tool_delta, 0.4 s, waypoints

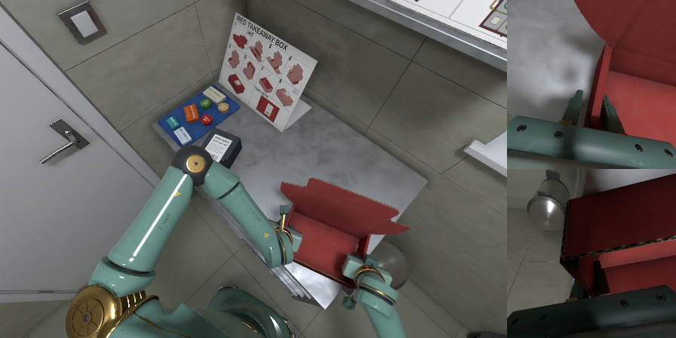R 294 783 89, 23 84 48, -91 2 41, 9. L 75 793 192, 20 85 49, 91 1 -41, 30. Base. Camera 1670, -4 89 46, 100 4 0

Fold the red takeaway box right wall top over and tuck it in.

R501502501492501498491 L500499501 B500500500
